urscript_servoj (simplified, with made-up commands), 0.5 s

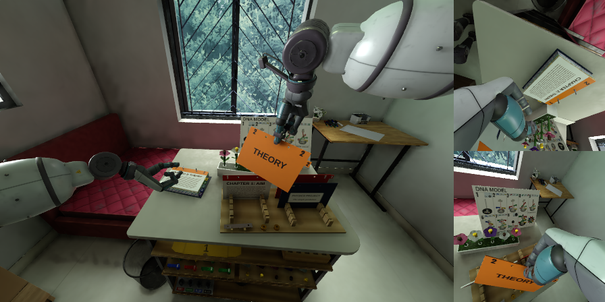R joints 147 48 -98 112 91 -98 114, 682 -173 345, -13 29 -95, 61 -73 -31, 0, tips 22 51 153, 26 66 155, 9 56 79. L joints 105 70 -86 110 -63 33 -13, 762 217 152, 71 -70 -3, 32 29 90, 7, tips 21 -39 153, 23 -78 155, 9 -54 93. Torso joints 381. Base. Head 0 32. Camera 242 -1 573, 85 0 -53, 0 -100 0
right: servoj([2.5595, 0.8380, -1.7123, 1.9536, 1.5825, -1.7055, 1.9916])
right: rq_move(255)
right: set_thumb([0.022, 0.051, 0.153])
right: set_index([0.026, 0.066, 0.155])
right: set_middle([0.009, 0.056, 0.079])
left: servoj([1.8308, 1.2151, -1.5093, 1.9112, -1.1054, 0.5741, -0.2298])
left: rq_move(241)
left: set_thumb([0.021, -0.039, 0.153])
left: set_index([0.023, -0.078, 0.155])
left: set_middle([0.009, -0.054, 0.093])
set_torso([0.381])
set_base([0.000, 0.000, 0.0000])
set_head([-0.0015, 0.5590])

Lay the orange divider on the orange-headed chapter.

right: servoj([2.4747, 0.6129, -1.6760, 1.6432, 1.8223, -1.7002, 2.3194])
right: set_thumb([0.024, 0.065, 0.148])
right: set_index([0.028, 0.053, 0.150])
right: set_middle([0.009, 0.055, 0.080])
left: servoj([1.5232, 1.0686, -1.1652, 1.6174, -0.4812, 0.9112, -1.1529])
left: rq_move(240)
left: set_thumb([0.022, -0.039, 0.153])
left: set_middle([0.009, -0.054, 0.092])
set_base([0.000, 0.000, 0.0002])
set_head([-0.0025, 0.5617])
